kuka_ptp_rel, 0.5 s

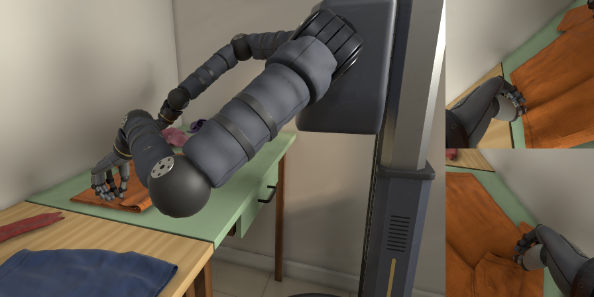R joints 92 24 -121 84 55 -37 69, 634 -80 837, 0 0 -100, 95 30 1, 5, tips 15 37 124, 21 56 125, 4 57 125, -13 56 121, -28 59 109. L joints 42 41 -54 104 29 -73 51, 571 194 834, -1 0 -100, -100 0 1, 4, tips 15 -37 125, 21 -56 125, 4 -56 125, -13 -57 122, -28 -59 109. Torso joints 684. Base. Camera 35 823 1201, 33 -89 -31, -94 -34 -4

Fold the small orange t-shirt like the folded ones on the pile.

R: PTP_REL {A1 1.65, A2 -1.60, A3 0.07, A4 -5.53, A5 10.65, A6 2.71, A7 -11.81}
L: PTP_REL {A1 3.54, A2 -2.11, A3 0.74, A4 -4.00, A5 2.31, A6 -0.80, A7 -2.88}
L: GRIP(3.5)
SET_torso({t1 -1.0})
